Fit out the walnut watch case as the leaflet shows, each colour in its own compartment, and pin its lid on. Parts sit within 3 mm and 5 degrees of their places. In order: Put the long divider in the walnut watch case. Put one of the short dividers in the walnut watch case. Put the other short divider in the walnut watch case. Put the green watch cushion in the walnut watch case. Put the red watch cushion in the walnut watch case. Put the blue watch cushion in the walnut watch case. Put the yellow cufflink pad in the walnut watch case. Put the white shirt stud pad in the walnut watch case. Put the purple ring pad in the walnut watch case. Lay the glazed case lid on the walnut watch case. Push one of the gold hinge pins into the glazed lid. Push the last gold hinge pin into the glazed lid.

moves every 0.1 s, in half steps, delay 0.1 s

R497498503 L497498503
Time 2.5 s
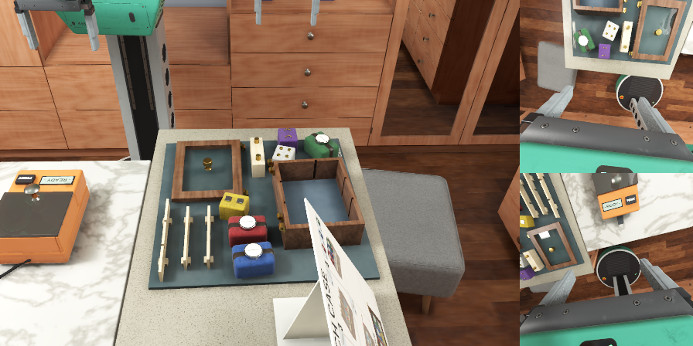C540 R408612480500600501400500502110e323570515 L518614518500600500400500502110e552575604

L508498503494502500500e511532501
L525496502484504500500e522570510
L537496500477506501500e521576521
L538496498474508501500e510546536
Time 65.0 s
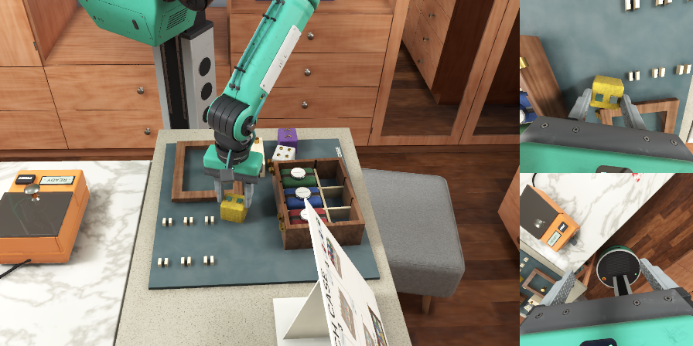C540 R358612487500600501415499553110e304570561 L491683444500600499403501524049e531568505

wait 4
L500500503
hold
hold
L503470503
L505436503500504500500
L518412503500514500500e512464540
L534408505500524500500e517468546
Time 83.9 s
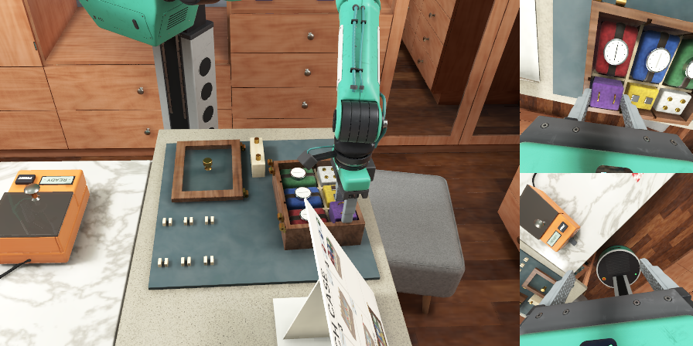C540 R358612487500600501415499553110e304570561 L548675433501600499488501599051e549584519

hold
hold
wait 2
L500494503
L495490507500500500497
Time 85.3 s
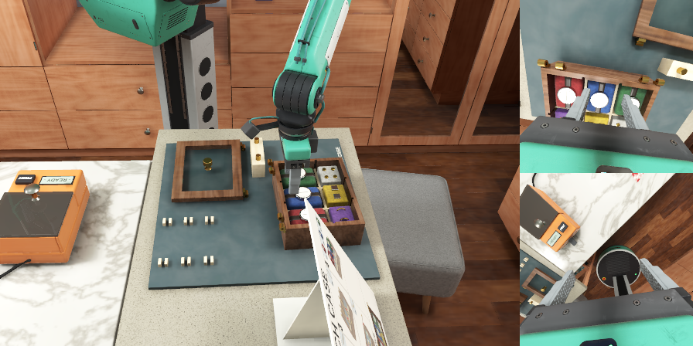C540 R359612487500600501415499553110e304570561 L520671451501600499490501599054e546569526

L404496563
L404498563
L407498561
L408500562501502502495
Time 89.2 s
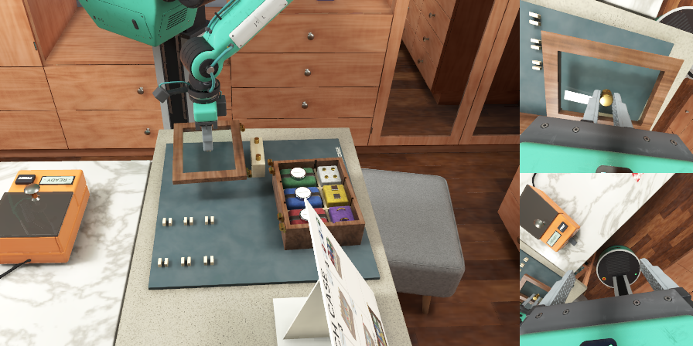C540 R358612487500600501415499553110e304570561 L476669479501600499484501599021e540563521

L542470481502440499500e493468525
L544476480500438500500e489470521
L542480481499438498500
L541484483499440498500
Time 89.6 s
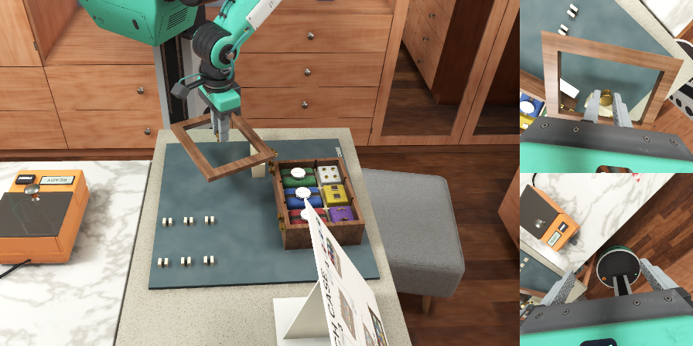C540 R359612486500600501415499553110e304570561 L484662475500600500444500583021e539555528

L541488483499442498500
L542490481500440500500
L544492480500440500500e489486502
L544494483500438500500e484484500
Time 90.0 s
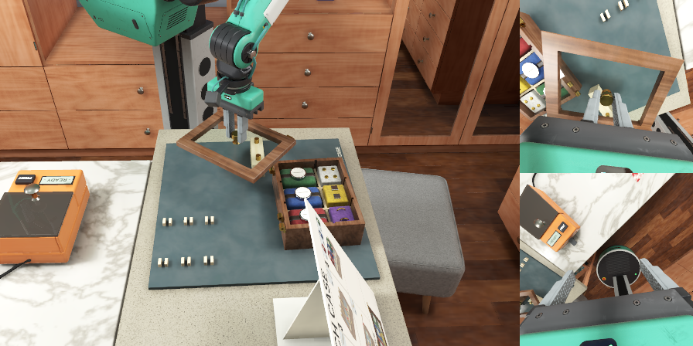C540 R359612487500600501415499553110e304570561 L493659470500600500414500551021e538551532

L542494484500440500500e485486498
L541494483499440498500
L542494481499440498500
L542496481500440500500
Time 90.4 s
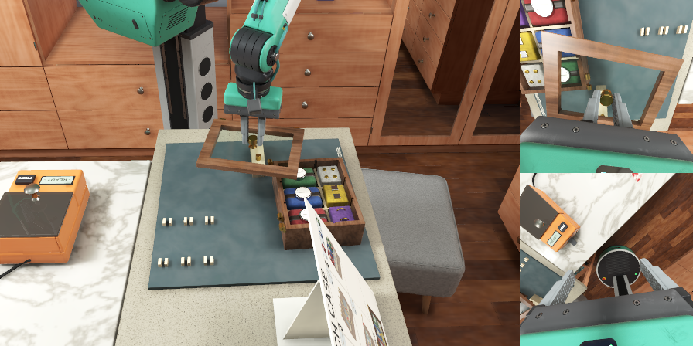C540 R359612487500600501415499553110e304570561 L502659466500600500400500508021e535548532

L542496481500440500500
L542498481499440498500e484492485
L541496483499440498500e481490482
L541496483500440500500e484494482
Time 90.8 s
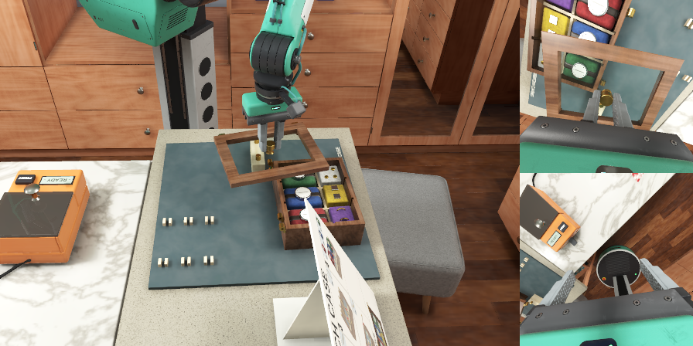C540 R359612487500600501415499553110e304570561 L512659461500600500407499464021e533546531

L542496481500440500500e486498481
L544498483499440498500e490502482
L542498481499440498500e506512489
L541498483499440498500e508516488
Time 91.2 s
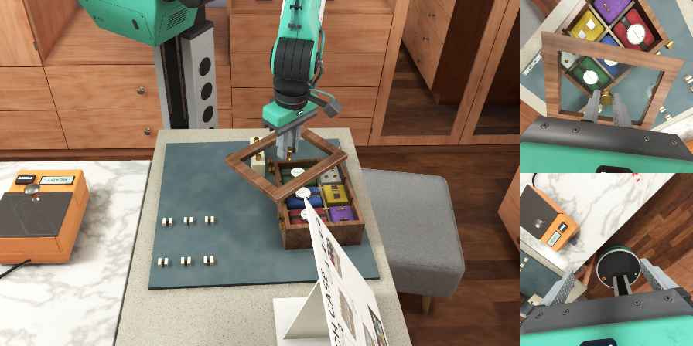C540 R358612487500600501415499553110e304570561 L521659457500600500431499427021e530545528

L542500484499440498500e498510483
L544500483499440498500e501512483
L542500481499440498500e508520485
L541502483499440498500
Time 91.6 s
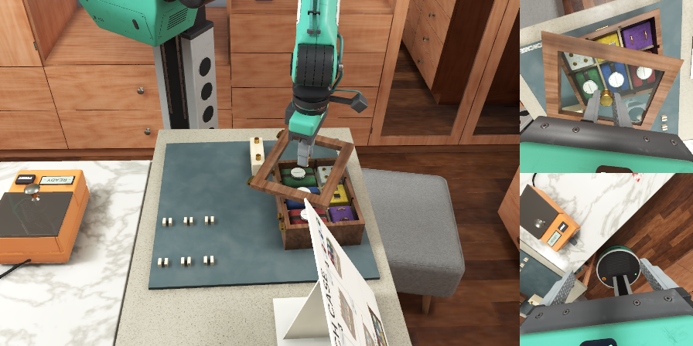C540 R359612487500600501415499553110e304570561 L530659453500600499469499405021e531547526

L538506485499446498500
L529506488499456498500e503516479
L516504494500474500500
hold
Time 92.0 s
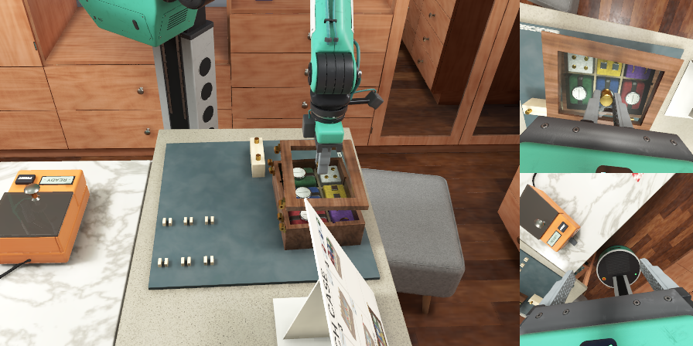C540 R359612487500600501415499553110e304570561 L537661449501600499508499400021e532550523

hold
hold
hold
L500496503
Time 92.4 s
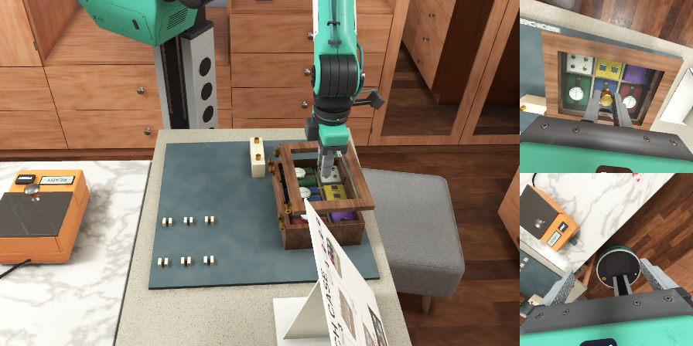C540 R358612487500600501415499553110e304570561 L538662449501600499512499401021e532550523

L497502503
L491510502
L486516502
L484518500
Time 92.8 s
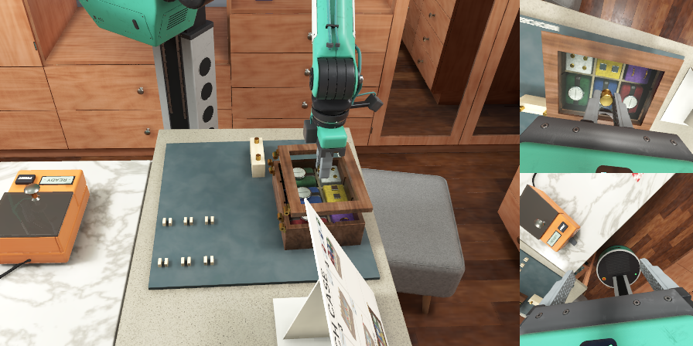C540 R359612487500600501415499553110e304570561 L537664448501600499512499401021e532551522

L489518502500498500500
L494518502
L498518504
L500516503
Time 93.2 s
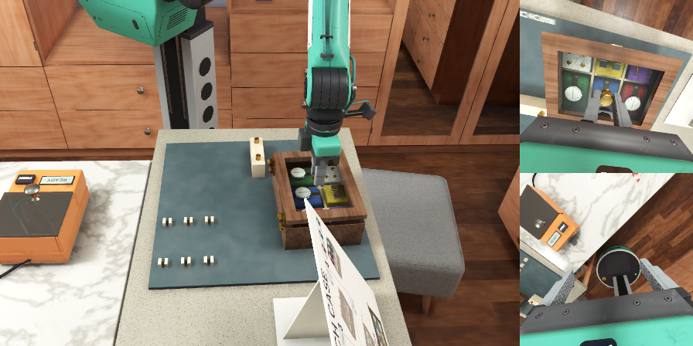C540 R359612487500600501415499553110e304570561 L535668448501600499513499401021e532553520

L500510503
L500502503
hold
hold
L498500504500500500515
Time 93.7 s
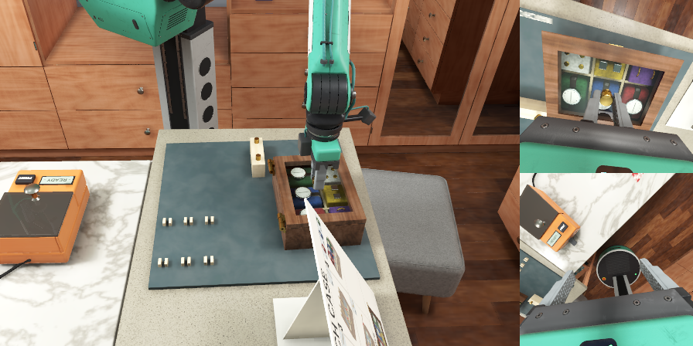C540 R358612487500600501415499553110e304570561 L535671448501600499513499401021e533554519

hold
hold
hold
hold
L500496503
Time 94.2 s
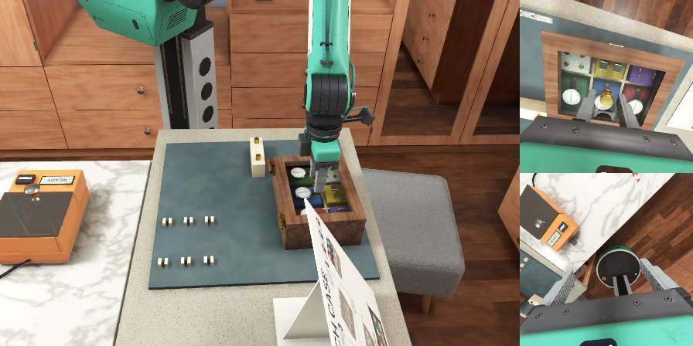C540 R359612487500600501415499553110e304570561 L535671448501600499513499401036e533555518

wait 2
L495470510498500504500
L487444522496502511497
L471442552495502528500e532484573
L455460579496502544500
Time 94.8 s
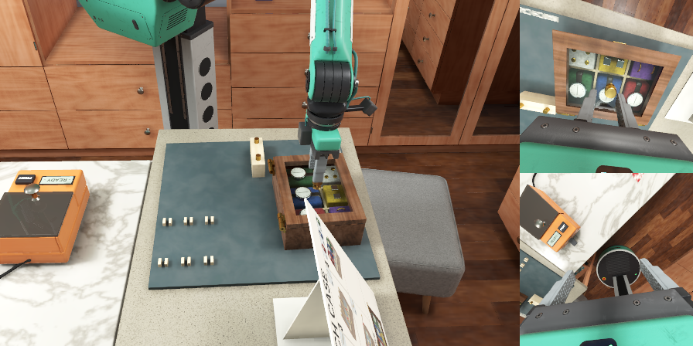C540 R359612486500600501415499553110e304570561 L534664451495600497512498401033e534552523

L446476593495504552500
L444484594495504555497
L444490597496504556500
L446492596495504555500
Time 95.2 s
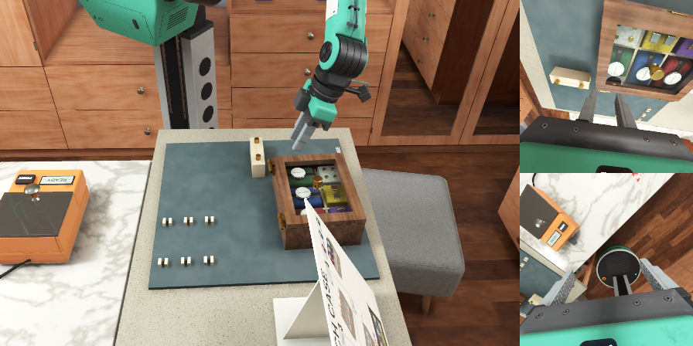C540 R359612487500600501415499553110e304570561 L523660470459591494511498401030e546555546

L446500596497504554500
L450512595497504554497
L458534585497504548500e544592565
L464552571497504540500e543608555
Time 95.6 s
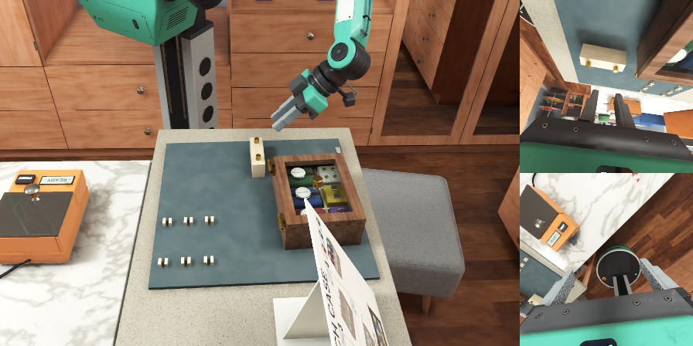C540 R358612487500600501415499553110e304570561 L512662489428569492509498400027e555566565

L476566548500504527500e536606535
L487566527499502514500e524590516
L494542511e513554502
L497514505
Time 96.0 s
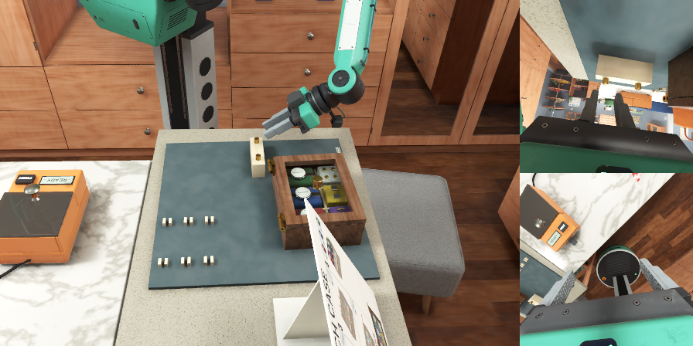C540 R359612487500600501415499553110e304570561 L508676497417555492508498400027e562587574

L501500504502500499500
L501498504
L500500503
L490506504e504518505
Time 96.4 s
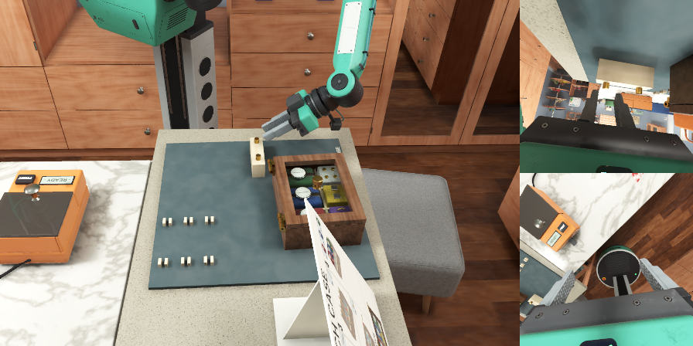C540 R358612487500600501415499553110e304570561 L507676497417555493508498400027e563589574

L480514504501500502500e507536505
L474516504e507542505
L476516503e505540503
L483510502e504534507
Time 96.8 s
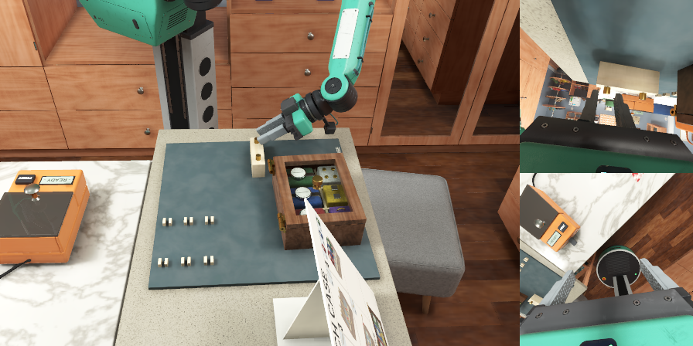C540 R359612487500600501415499553110e304570561 L503680498416554493508499400027e564595575

L491502502e502524509
L497498503
hold
hold
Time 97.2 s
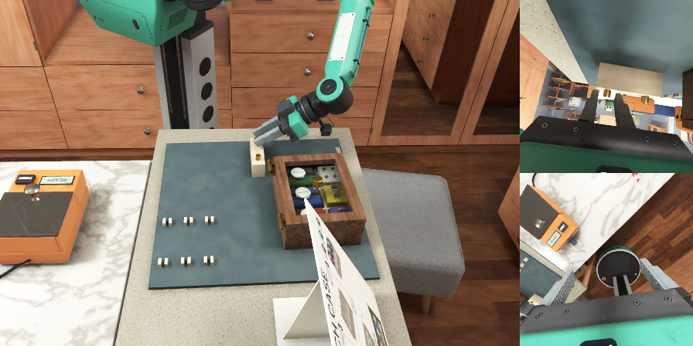C540 R359612487500600501415499553110e304570561 L502681498416554493508499400027e564600577

L500498503500498500473
hold
L500498503500500500500
hold
hold
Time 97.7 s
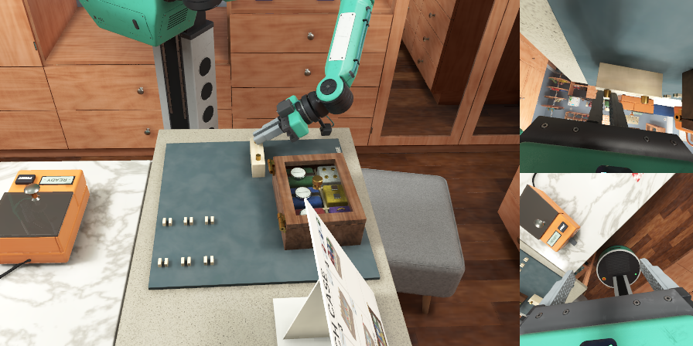C540 R359612487500600501415499553110e304570561 L502681498416554493508500400011e564600577

hold
L498476504
L498454504
L498442504
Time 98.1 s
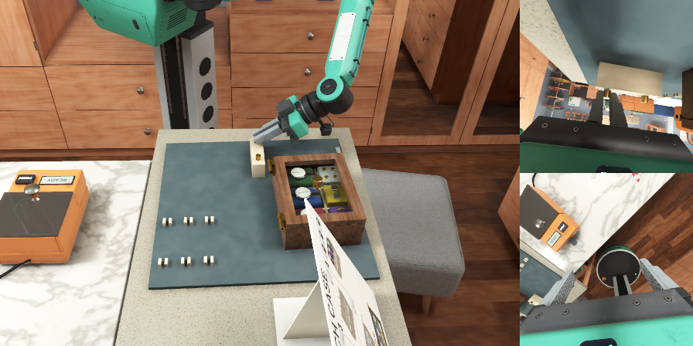C540 R359612487500600501415499553110e304570561 L502679497416554493508500400010e564599578

L498444501499502498500
L501460502497514484500
L504478502494526468500
L506492500488534460500
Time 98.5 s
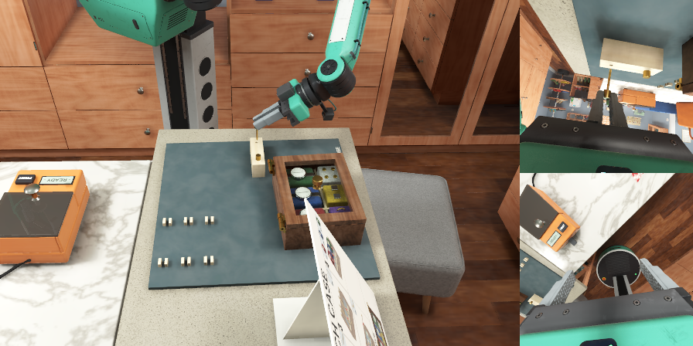C540 R359612487500600501415499553110e304570561 L502669498419558495505498400010e563593580

L507498499486536459500
L510502499483536459500
L511502498478536460500
L510502496474536461500
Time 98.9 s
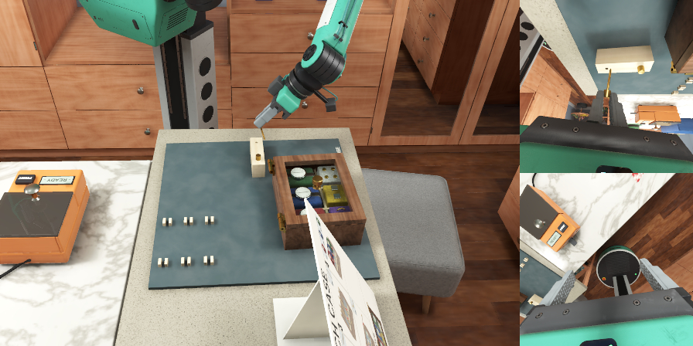C540 R358612487500600501415499553110e304570561 L504668497440580507478492403010e562584573

L508500493471534464500e495478491
L509500492468534467500e495484497
L508500491467536468500
L508500491466534471500
